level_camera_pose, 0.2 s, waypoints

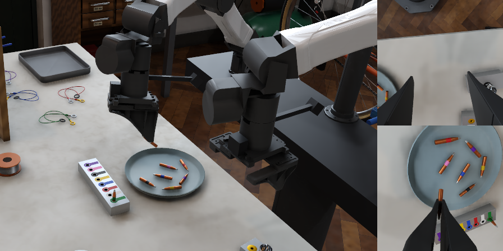R -16 614 951, -1 97 -26, 19 -25 -95, 5. L 206 573 795, 4 100 5, 58 1 -81, 75. Camera 686, 6 52 85, 99 -11 0
R496653488499597474519475405005 L551643449504600505558501419075

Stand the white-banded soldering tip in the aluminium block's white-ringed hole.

R493653479479592468539478411000
